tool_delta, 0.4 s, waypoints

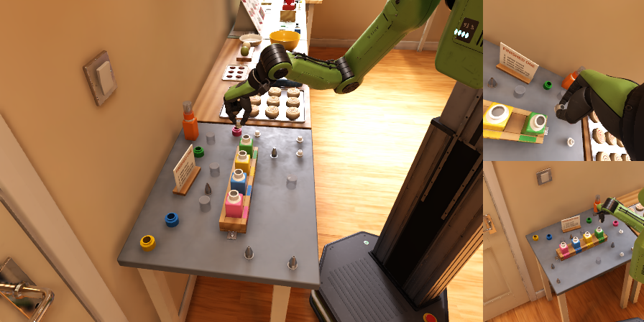R -21 517 786, 0 100 2, -92 -1 38, 3, tips 15 32 124, 16 56 125, 6 44 63, -10 42 56. Base. Camera 657, -1 65 76, 100 2 0

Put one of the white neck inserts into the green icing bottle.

R523467502501503486497t502514496i503487495m500500500r500499500 B500500500
